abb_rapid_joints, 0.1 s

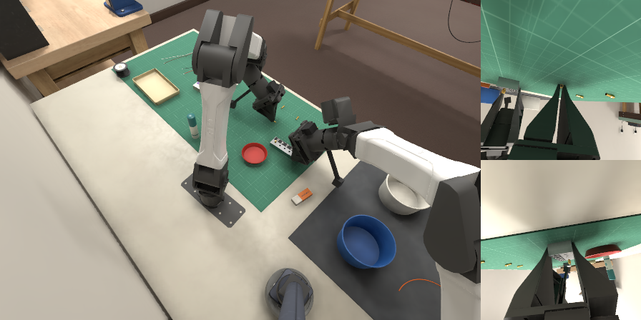R joints 57 44 75 23 67 -26, 328 196 836, -1 68 -73, -100 -1 1, 32. L joints -23 25 104 61 45 -103, 400 351 836, 17 -69 -70, 97 25 -1, 5. Camera -107 47 1453, 41 37 -83, 66 -75 0
T_ROB_R: MoveAbsJ [56.7,44.0,75.0,23.2,67.3,-25.5], vmax, fine, tool0;
T_ROB_R: g_MoveTo 31.8;
T_ROB_L: MoveAbsJ [-23.4,24.8,103.6,61.2,45.5,-102.6], vmax, fine, tool0;
T_ROB_L: g_MoveTo 4.6;

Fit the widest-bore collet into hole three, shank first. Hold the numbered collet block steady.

T_ROB_R: g_MoveTo 28.3;
T_ROB_L: MoveAbsJ [-23.2,23.4,102.1,64.1,45.6,-96.8], vmax, fine, tool0;
T_ROB_L: g_MoveTo 0.0;
